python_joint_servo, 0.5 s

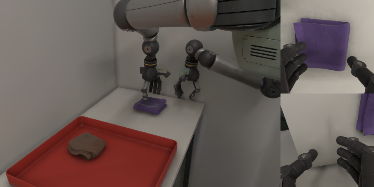R joints 3 9 -24 115 22 -111 -17, 449 -148 878, 8 1 -100, 93 35 8, 35, tips 0 -27 145, 23 25 147, 0 25 146, -23 25 146. L joints 82 4 -105 68 -71 -2 82, 562 -14 883, 2 -4 -100, -30 95 -4, 74, tips 0 47 145, 23 -45 147, 0 -45 147, -23 -45 147. Torso joints 819. Base. Camera -138 696 1357, 67 -61 -43, -68 -74 0
right.servo_j([0.050, 0.152, -0.418, 2.012, 0.388, -1.938, -0.297])
right.gripper.move(0.035)
right.move_thumb(0.000, -0.027, 0.145)
right.move_index(0.023, 0.025, 0.147)
right.move_middle(0.000, 0.025, 0.146)
right.move_ring(-0.023, 0.025, 0.146)
left.servo_j([1.434, 0.068, -1.828, 1.186, -1.231, -0.031, 1.436])
left.gripper.move(0.074)
left.move_thumb(0.000, 0.047, 0.145)
left.move_index(0.023, -0.045, 0.147)
left.move_middle(0.000, -0.045, 0.147)
left.move_ring(-0.023, -0.045, 0.147)
torso.move(0.819)
base.move(0.000, 0.000, 0.000)

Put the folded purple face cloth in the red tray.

right.move_middle(0.000, 0.026, 0.146)
left.servo_j([1.408, 0.039, -1.847, 1.112, -1.206, -0.024, 1.398])
left.gripper.move(0.075)
left.move_thumb(0.000, 0.048, 0.145)
left.move_index(0.023, -0.046, 0.147)
left.move_middle(0.000, -0.046, 0.147)
left.move_ring(-0.023, -0.046, 0.147)
